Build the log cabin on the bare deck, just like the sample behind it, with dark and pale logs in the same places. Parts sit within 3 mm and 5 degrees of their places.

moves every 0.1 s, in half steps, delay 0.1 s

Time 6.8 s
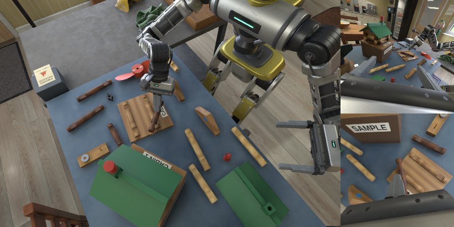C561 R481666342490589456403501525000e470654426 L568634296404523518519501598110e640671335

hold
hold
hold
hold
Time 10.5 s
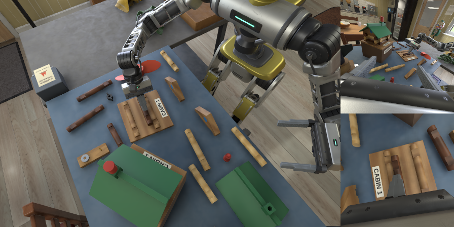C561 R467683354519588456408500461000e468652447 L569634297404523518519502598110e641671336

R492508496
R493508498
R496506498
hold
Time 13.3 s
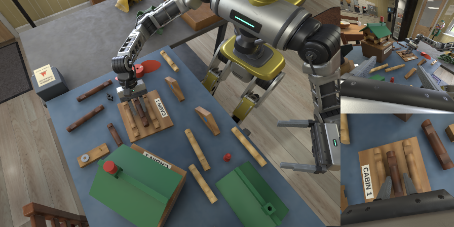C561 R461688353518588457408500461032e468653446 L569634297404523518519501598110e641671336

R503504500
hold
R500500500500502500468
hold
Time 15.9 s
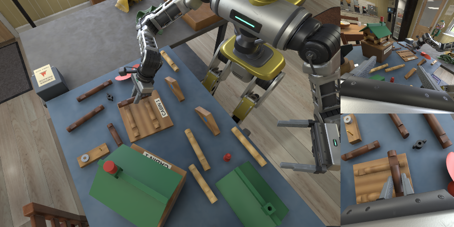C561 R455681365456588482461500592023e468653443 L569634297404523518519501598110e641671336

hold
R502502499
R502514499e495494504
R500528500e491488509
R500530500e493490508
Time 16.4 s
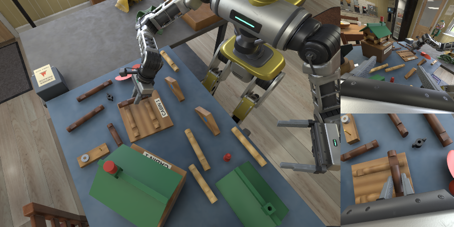C561 R455684365457588482461500592023e467652444 L569634297404523518519501598110e641671336

R500526500e496494505
R500518500e498494504
R500512500e497492502
R500508500
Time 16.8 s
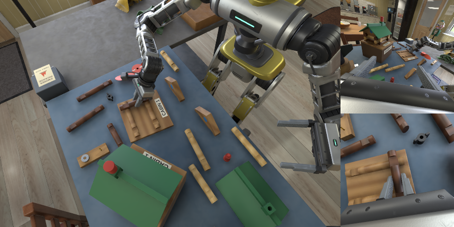C561 R455688365457588482461500592023e467651445 L569633297404523518519502598110e641671336

R500506500502500499519
hold
R500502500500500500500
R500500500
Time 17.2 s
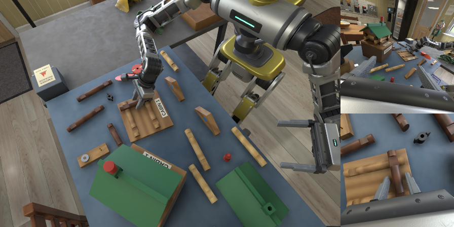C561 R455689365457589482461499592042e467651445 L569634297404523518519501598110e641671336

hold
hold
R504482499501476502500
R510466497502452503500
R507464492501444504500
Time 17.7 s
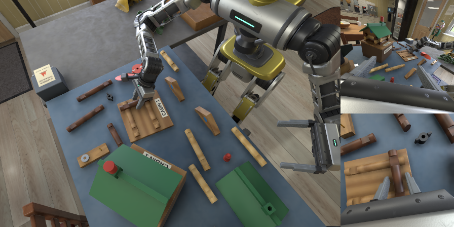C561 R455688365458588479454499589042e466650446 L569634297404523518519501598110e641671336

R501468484501442504496
R494474475501442504500
R488480467501440504500
R482486461499440506500
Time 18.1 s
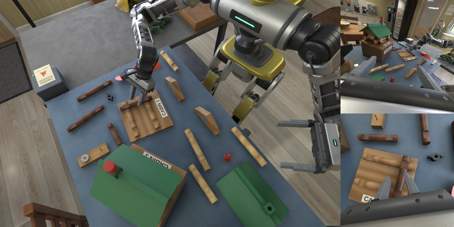C561 R456680361468587463421496561038e463643452 L569634297404523518519501598110e641671336

R475490456499440506500
R471496450499440506500
R467500445498440504500
R463500443496440505500
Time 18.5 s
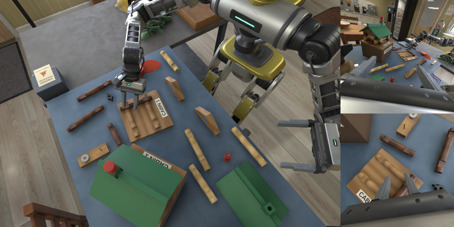C561 R450678350487586451401492513038e461639447 L569634297404523518519501598110e641671336

R463500443496440505500
R464500444496440505500
R464502447496442505500
R466502453496448505500
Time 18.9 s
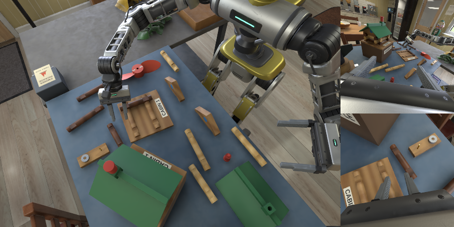C561 R442678339505585447404490474038e460638436 L569634297404523518519501598110e641671336

R473502463496458505500
R486500481498476504500
R494500495
hold
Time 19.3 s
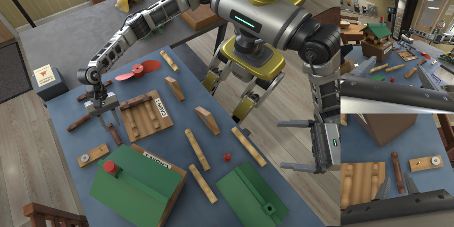C561 R437678330520584449417487446038e462635421 L569634297404523518519501598110e641671336

R498502501
hold
hold
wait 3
R504522492
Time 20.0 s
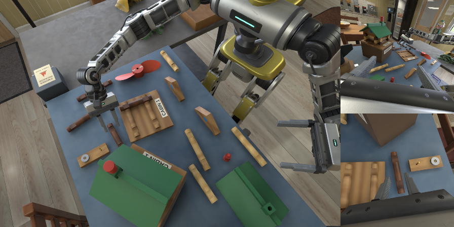C561 R437679331519584449417486446038e462635421 L569634297404523518519501598110e641671336

R509544481
R510550476
R507542480
R505530486
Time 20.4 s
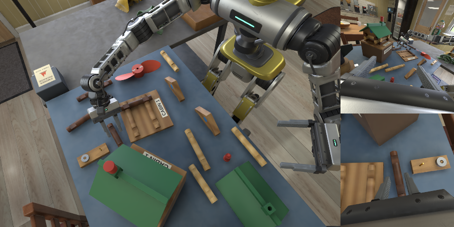C561 R438687327519584449417487446038e466637415 L569634297404523518519501598110e641671336

R501518492
R501510494
hold
hold
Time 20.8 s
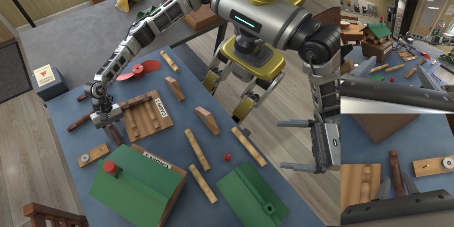C561 R439691325519584449417486446038e467638414 L569634297404523518519501598110e641671336

R500500500500500500462
hold
hold
hold
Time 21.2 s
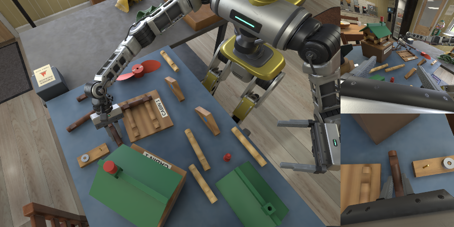C561 R439691325519584449417486446023e467638414 L569634297404523518519501598110e641671336

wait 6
R497476500500520500500
R496454498500542500500
R501450502500554500500
R507456502499558498500
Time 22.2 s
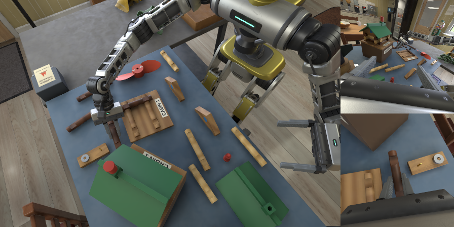C561 R438685325508584447408486465023e465638419 L569634297404523518519501598110e641671336

R515464507499560498500
R521472509500560500500
R529482513500560500500
R536490516499560498500e506516498
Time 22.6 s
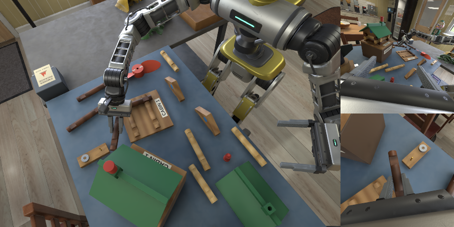C561 R442677326483584448401485509023e462636426 L569634297404523518519501598110e641671336

R540498518499562498500e511520487
R546504519499562498500
R550508521502560499500
R551510522502560499500
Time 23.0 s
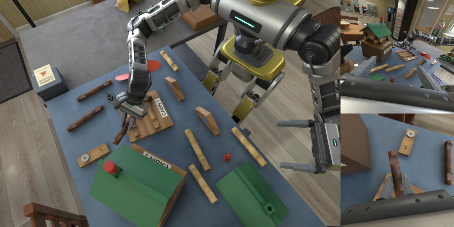C561 R452677331462584460416486552023e463640424 L569634297404523518519501598110e641671336

R554510523500560500500e523510456
R554510523500560500500e516492454
R547508520500554500500e511478455
R537506517500544500500e509478461
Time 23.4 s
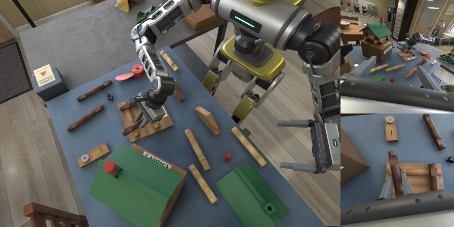C561 R464679336448584481447486584023e468642415 L569634297404523518519501598110e641671336

R523504511500526500500e505486479
hold
hold
hold
R500514500e498496501
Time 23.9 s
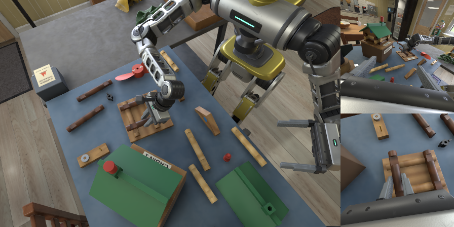C561 R468680337446583489461486591023e469638410 L569634297404523518519501598110e641671336

R500528500500500497500e496492501
R498530501e496492501
R498526501e497494500
R500518500e499494498
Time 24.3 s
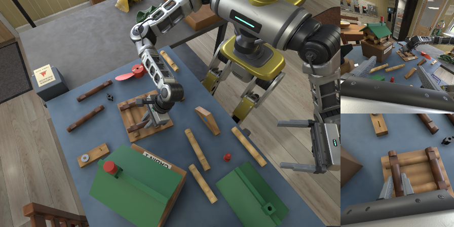C561 R467685338447584490461486591023e468637410 L569634297404523518519501598110e641671336

R502512499e499496498
R502508499e500498497
R500504500500500500519
hold
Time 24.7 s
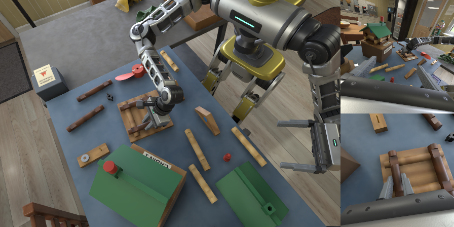C561 R467688337447584490461486591023e468636409 L569634297404523518519501598110e641671336

R500502500
hold
hold
hold
R508484497497476500500
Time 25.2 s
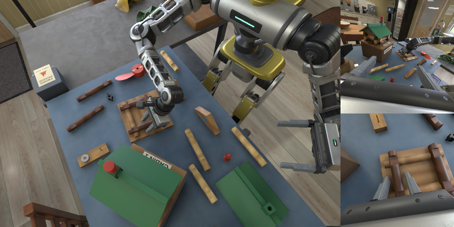C561 R467688337447584490461486591042e468636409 L569634297404523518519501598110e641671336

R517468493496452498500
R527464490496442498500
R538470484496440495510
R549476479496438495500
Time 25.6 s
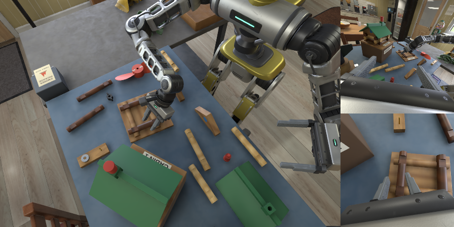C561 R472682336455584470431489572042e464633415 L569634297404523518519501598110e641671336

R560482474496438495500
R572492470498438494500
R580496467498440494500
R586498465501438494500
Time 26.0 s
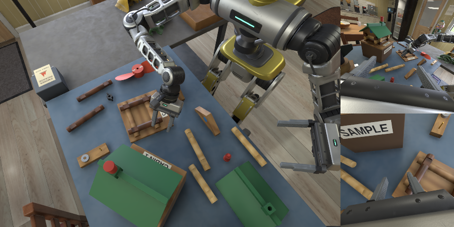C561 R486679329478585452406494532052e462631418 L569634297404523518519501598110e641671336

R588502465501438494500e509490471
R590502467501438494500
R586502469501440494500
R574500473501448494500
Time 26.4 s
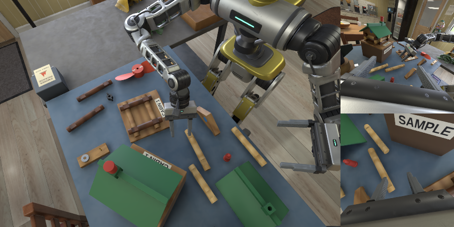C561 R506679322506586449401498485052e464629412 L569634297404523518519501598110e641671336

R559500479500458497500
R533500488502476499500
R510500497500492500500
hold
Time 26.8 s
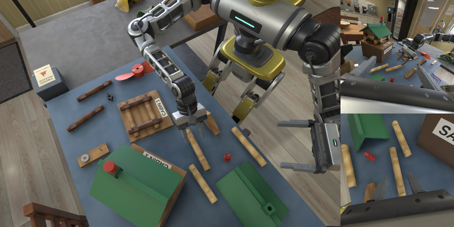C561 R517679318520586453408500461052e468629405 L569634297404523518519501598110e641671336

hold
hold
hold
R505524489
R509544479
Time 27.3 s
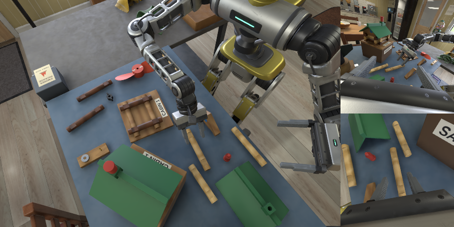C561 R517679317520585452408500461052e468629406 L569634297404523518519501598110e641671336

R511548477
R509542481
R506532488
R504520492
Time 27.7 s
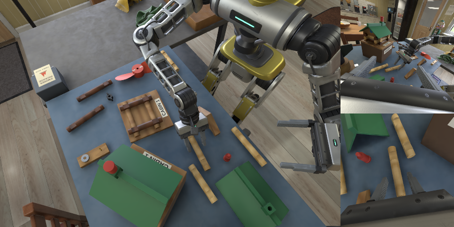C561 R519690313520586453408500460052e472634402 L569634297404523518519501598110e641671336

R501508494
R500504497
hold
hold
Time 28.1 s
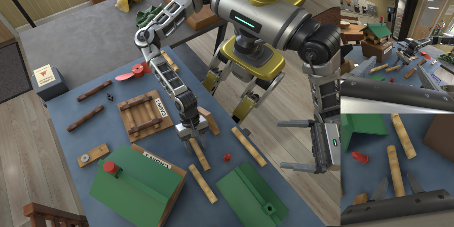C561 R519692312520586452408500461052e474636401 L569634297404523518519501598110e641671336

R500500500500500500460
R500500500500500500460
R500500500502500499462
hold
